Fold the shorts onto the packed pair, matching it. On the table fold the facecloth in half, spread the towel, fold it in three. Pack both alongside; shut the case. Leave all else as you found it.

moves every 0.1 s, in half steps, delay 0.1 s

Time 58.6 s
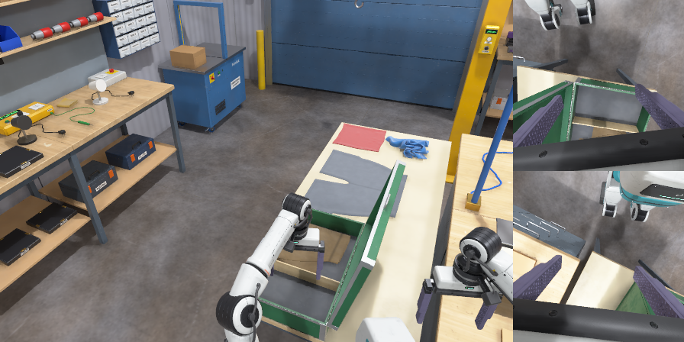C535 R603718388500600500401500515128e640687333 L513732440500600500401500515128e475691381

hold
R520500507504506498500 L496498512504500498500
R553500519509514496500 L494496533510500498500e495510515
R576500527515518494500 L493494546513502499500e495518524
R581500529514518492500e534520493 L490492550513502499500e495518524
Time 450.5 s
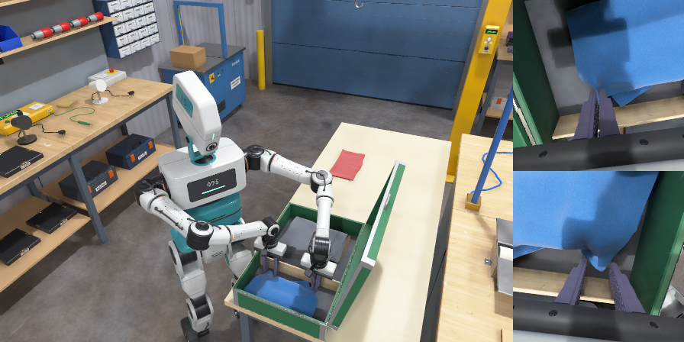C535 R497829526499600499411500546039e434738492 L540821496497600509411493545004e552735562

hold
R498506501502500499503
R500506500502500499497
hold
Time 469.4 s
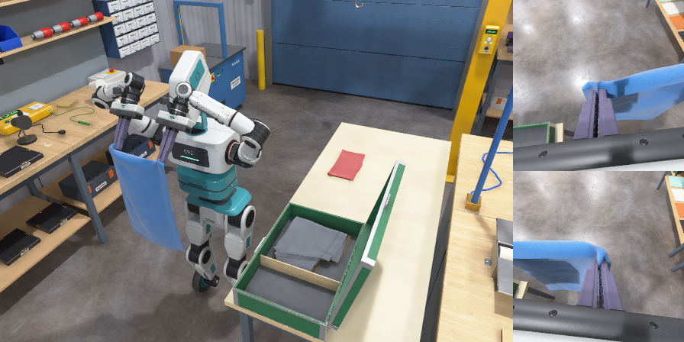C535 R354686562473574439412507547004e319668645 L402686537465574443412493546004e488671551

B455500500
B448500500
B442500500
B438500500
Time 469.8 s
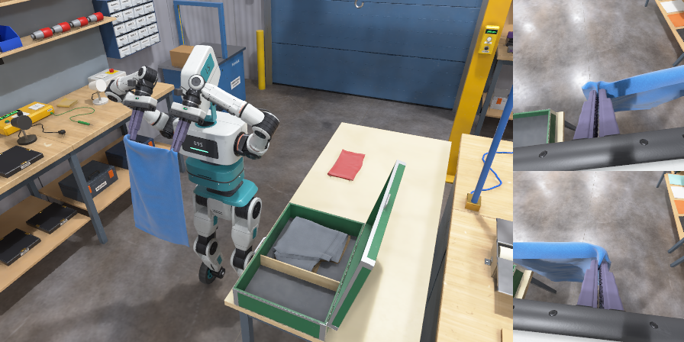C535 R364686581473574439412507547004e328669662 L412686555465574443411493546004e497671568

B435500500
B433500500
B431500500
B431500500
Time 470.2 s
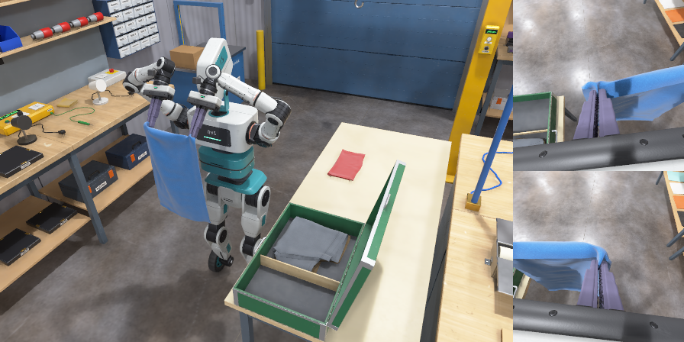C535 R377686606473574438412507547004e341669687 L425686581464574443411493546004e510671594

B432500500
B435500500
B439500501
B443500501
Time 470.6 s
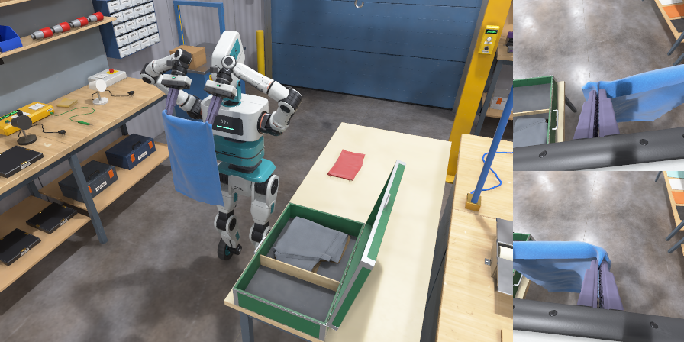C535 R391686633473574438412507547004e355669714 L439686607464574443411493546004e524671620

B448500500
B455500500
B462500500
B470500500
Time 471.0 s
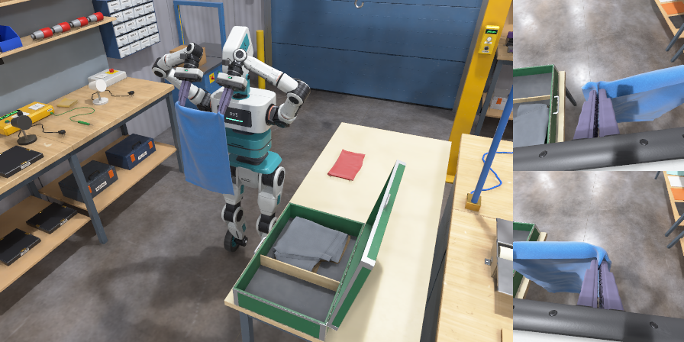C535 R402686652473574438412507546004e366669734 L449686627464574443411493546004e535671641

B479500500
B488500500
hold
hold
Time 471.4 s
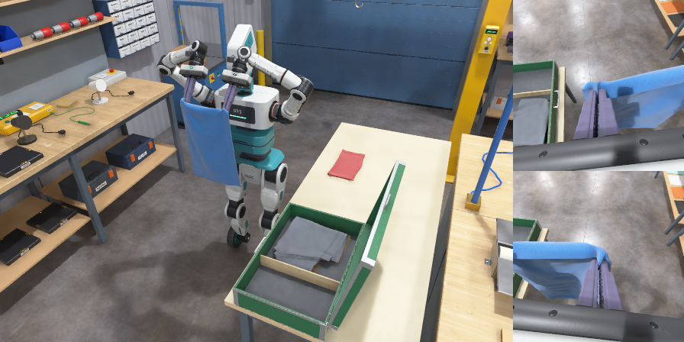C535 R405686659473574438412507546004e371669743 L453686634464574443411493546004e539671649

hold
hold
hold
hold
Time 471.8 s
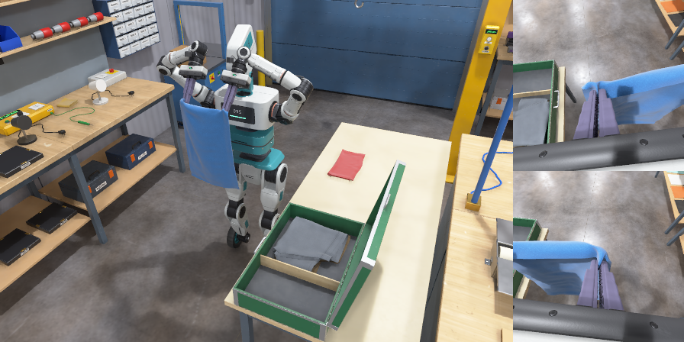C535 R405686659473574438412507547004e371669743 L453686633465574443411493546004e539671649

hold
hold
hold
hold
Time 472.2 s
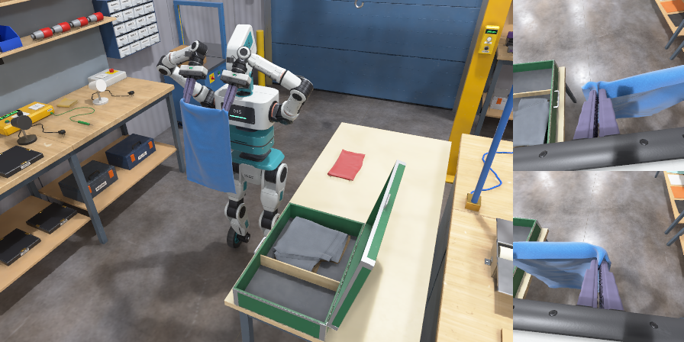C535 R405686659473574438412507547004e371669743 L453686633465574443411493546004e539671649

hold
hold
hold
hold
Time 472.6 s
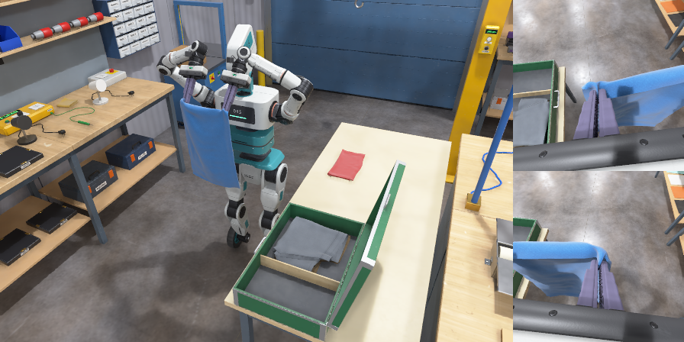C535 R405686659473574438412507547004e371669743 L453686633465574443411493546004e539671649

hold
hold
hold
hold
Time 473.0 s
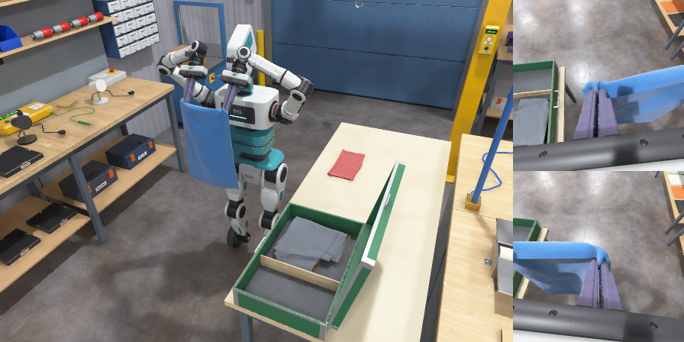C535 R405686659473574438412507547004e371669743 L453686633465574443411493546004e539671649

hold
hold
hold
hold
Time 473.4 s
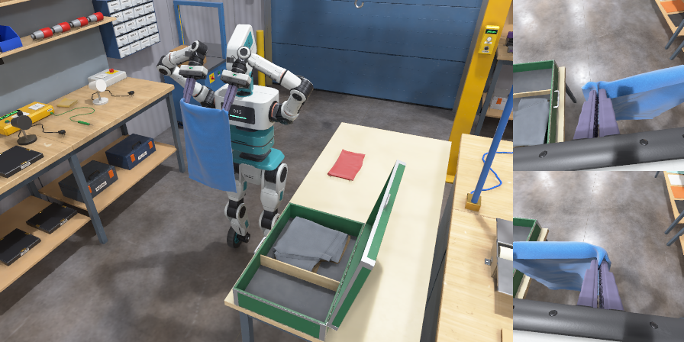C535 R405686659473574438412507547004e371669743 L453686633465574443411493546004e539671649

hold
hold
hold
hold
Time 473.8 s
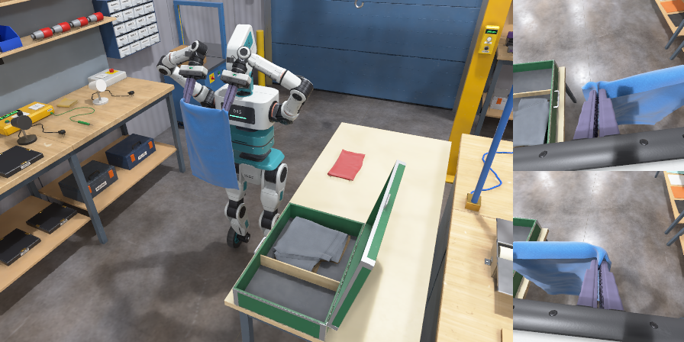C535 R405686659473574438412507547004e371669743 L453686633465574443411493546004e539671649

hold
hold
hold
hold
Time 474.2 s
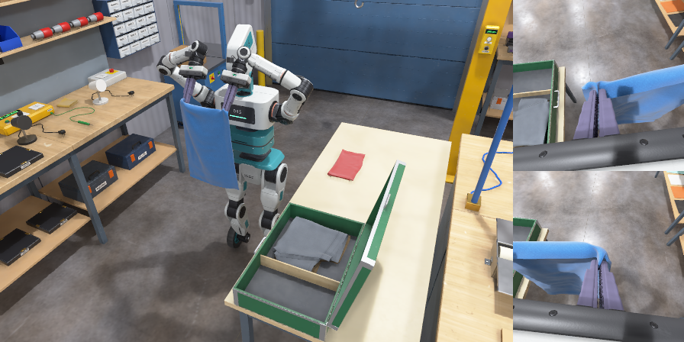C535 R405686659473574438412507547004e371669743 L453686633465574443411493546004e539671649

hold
hold
hold
hold
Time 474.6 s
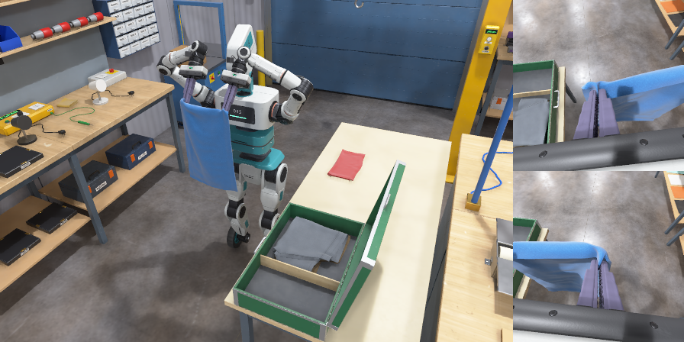C535 R405686659473574438412507547004e371669743 L453686633465574443411493546004e539671649

hold
hold
hold
hold
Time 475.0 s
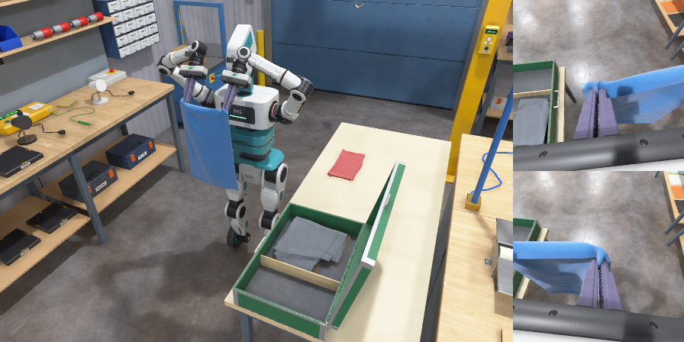C535 R405686659473574438412507547004e371669743 L453686633465574443411493546004e539671649

hold
hold
hold
hold
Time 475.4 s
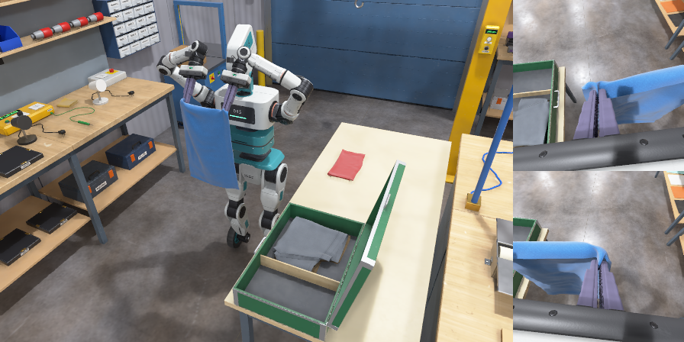C535 R405686659473574438412507547004e371669743 L453686633465574443411493546004e539671649

hold
hold
hold
hold
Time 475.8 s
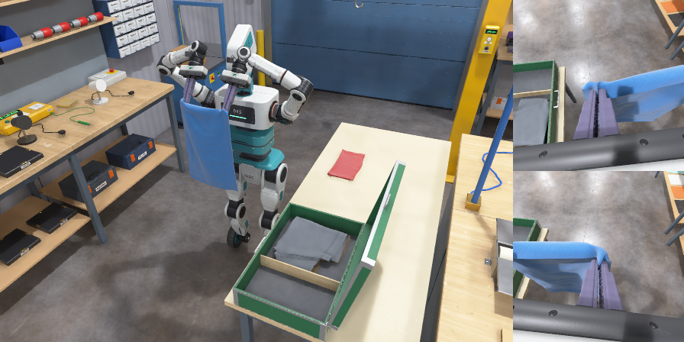C535 R405686659473574438412507547004e371669743 L453686633465574443411493546004e539671649

hold
B501500503
B502500509
B503500516
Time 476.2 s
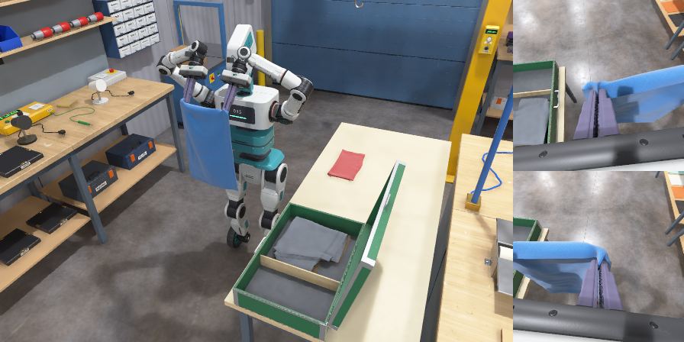C535 R405686658474574438411507546004e371669743 L453686633465574442411493545004e540671649

B504500523
R502500499 L502500499500500500500 B506500529
B507500535
B507500542
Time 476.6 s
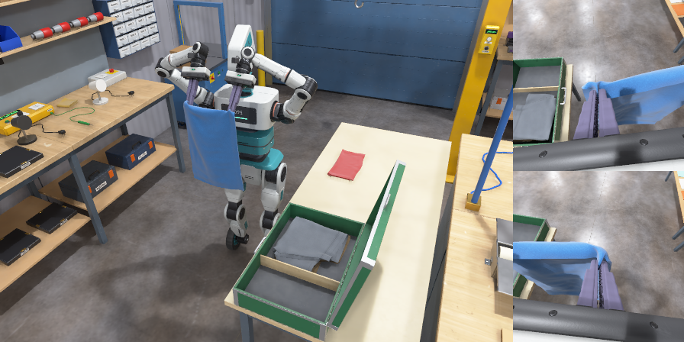C535 R411686651478574436408507539004e370668734 L461686630469574440408493538004e545671652

L502500499 B508501548
B510501553
B511501558
R501500497500498500500 B511500563
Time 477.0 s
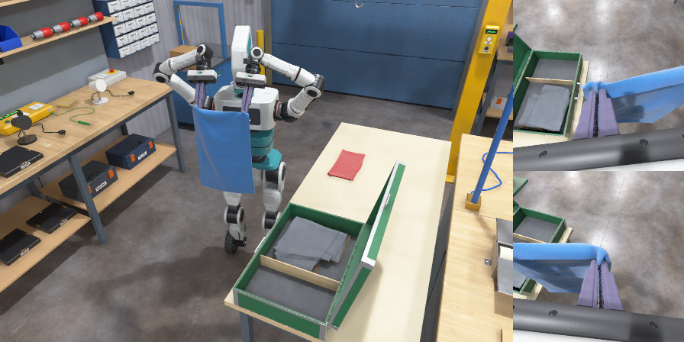C535 R424686638488574434403507525004e371668715 L477686625478574436403493525004e556671659

B512500568
L503500501500498500500 B513501571
B514501575
B514501578
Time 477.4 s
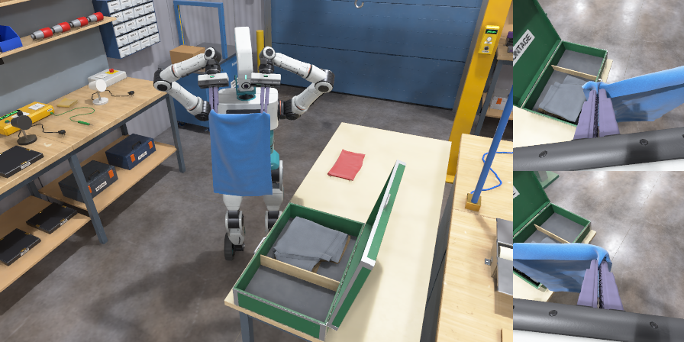C535 R445686624502574433400507504004e376668689 L499686622492574433400493503004e569671671

B514501580
B515501581
B515501583
B515501584
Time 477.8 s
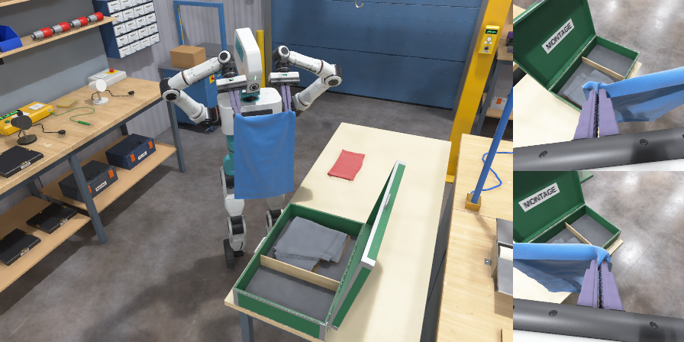C535 R472686613519574436402507479004e390668659 L525686624509574433402493479004e581671689

B515502584
B515502583
B515501583
R500500500 B515501581
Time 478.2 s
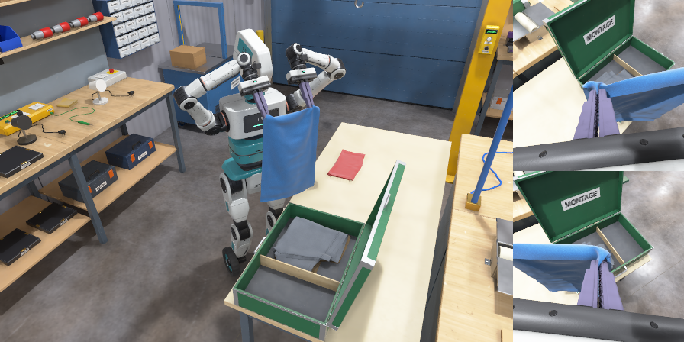C535 R503686609534574443411507455004e412668633 L552686634526574438411493455004e589671710

B514501579
B513501576
B513501573
B513501569
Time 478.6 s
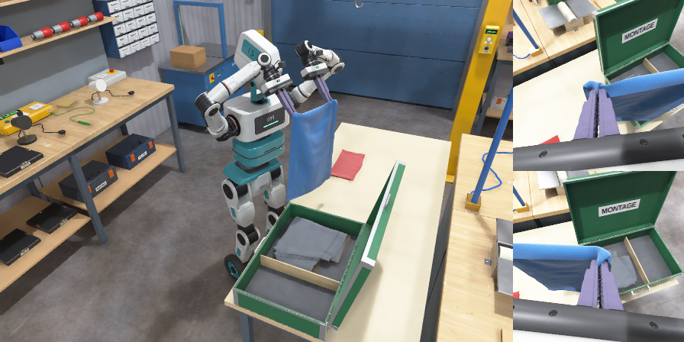C535 R532686613547574452424507435004e437668614 L573686648540574446424493435004e590671732

B512500565
B511500561
L498498501 B510501556
B509501550
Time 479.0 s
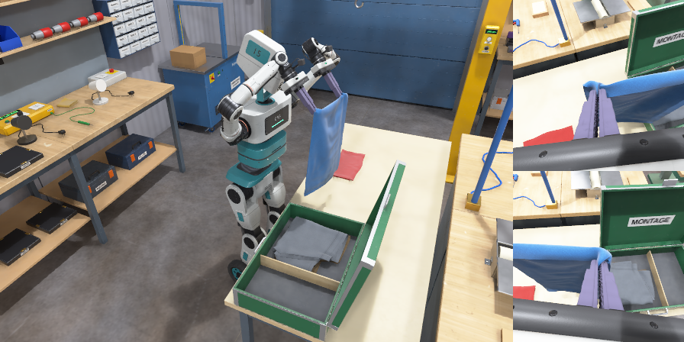C535 R554686621556574462438507422004e462668603 L587686663549574454438493422004e588671749

B508500544
R497500499 B507500539
B506500533
L500500500 B504500526
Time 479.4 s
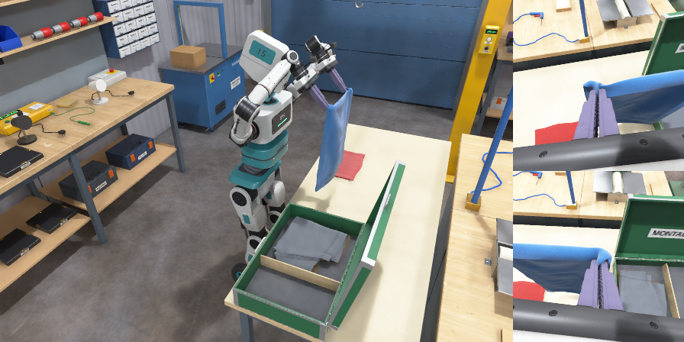C535 R567686629560574470449507414004e480668599 L595686675555574461449493414004e584671761

B503500519
B502500512
R498500496 L499500498 B501500506
hold
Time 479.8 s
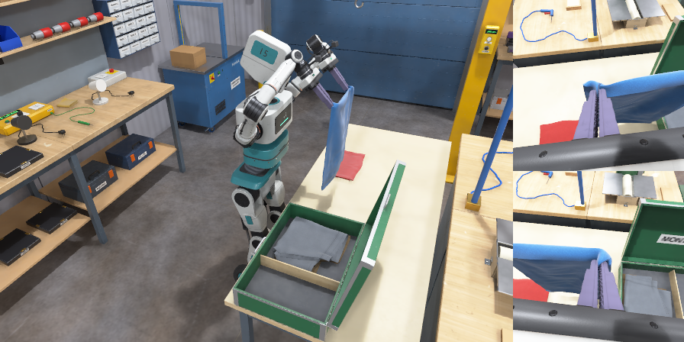C535 R572686632561574473453507412004e487668598 L598686680557574464454493412004e582671766

L500500500500500500500
hold
hold
L500500500
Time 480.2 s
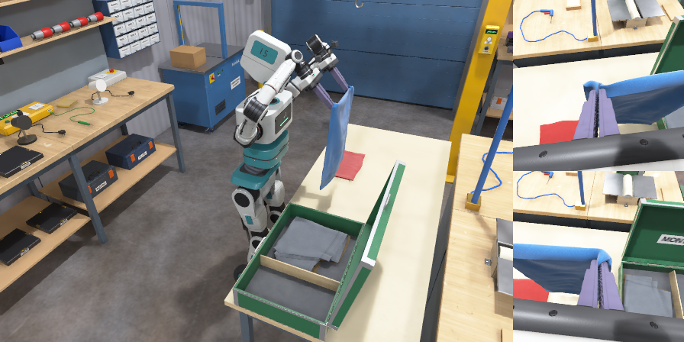C535 R572686632562574473453507412004e488669598 L598686680557574464453493412004e582671767

hold
hold
hold
L500500500500500500500
